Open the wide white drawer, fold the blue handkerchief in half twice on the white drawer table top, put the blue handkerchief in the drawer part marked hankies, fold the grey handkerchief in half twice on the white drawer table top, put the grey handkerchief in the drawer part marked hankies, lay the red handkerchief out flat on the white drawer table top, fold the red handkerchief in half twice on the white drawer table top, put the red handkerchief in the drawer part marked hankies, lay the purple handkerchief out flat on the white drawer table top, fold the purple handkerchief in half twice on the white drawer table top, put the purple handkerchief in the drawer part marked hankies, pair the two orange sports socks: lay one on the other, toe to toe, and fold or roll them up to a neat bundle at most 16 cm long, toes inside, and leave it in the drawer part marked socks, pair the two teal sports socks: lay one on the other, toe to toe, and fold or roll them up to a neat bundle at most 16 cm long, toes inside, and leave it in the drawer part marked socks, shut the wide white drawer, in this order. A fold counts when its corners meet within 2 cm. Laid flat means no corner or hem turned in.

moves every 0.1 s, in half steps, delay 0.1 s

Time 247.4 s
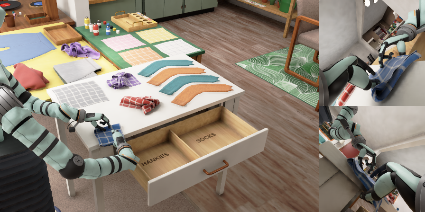C533 R452753564471559576479419555029t513510604i513566605m506537562e423713472 L442747575555583508418556489006t513474604i513447605m506464563e333731608

R498494495t500504500i500495500
R498494495t500504500i500495500
R496496496t500504500i500495500
R496496496502502501500t500504500i500495500
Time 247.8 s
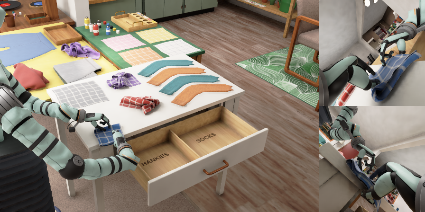C533 R452752563471559576479419555022t513514605i513560605m506537562e423712471 L442747576555583508418556489006t513474604i513447605m506464563e333731608

R498494495t500504500i500495500
R498494495500500500500t500505500i500495500
R496496496t500505500i500495500
R496496496t499505500i500495500
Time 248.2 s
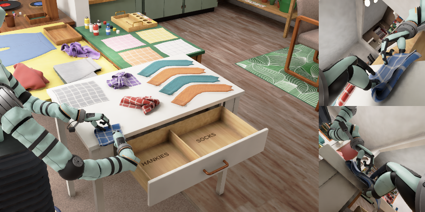C533 R453751562472558576479419555014t513519605i513554605m506536562e423712470 L442747575555583508418556489006t513474604i513447605m506464563e333731608

R496494494t500505500i501495500
Rt500505500i501495500
R497496496t500505500i501495500
R496498498t500505500i500495500 Lt499507501
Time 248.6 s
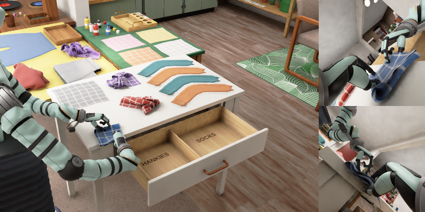C533 R453751561471558576479419555006t513524605i514549606m506536562e423712470 L442747575555583508418556489006t513474604i513447605m506464563e333731608

Rt500505500i500495500
Rt500505500i501494499
Rt500506500i501493498
Rt500507499i500497499
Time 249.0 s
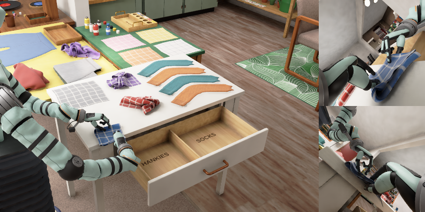C533 R453750561471558576479419554000t513529605i514545606m506536562e423711470 L442747576555583508418556489006t513474604i513447605m506464563e333731608

Rt500508499 Lt499507501
Ri501496499
Rt501510497i502489497
Rt502516494i503483493m500500497
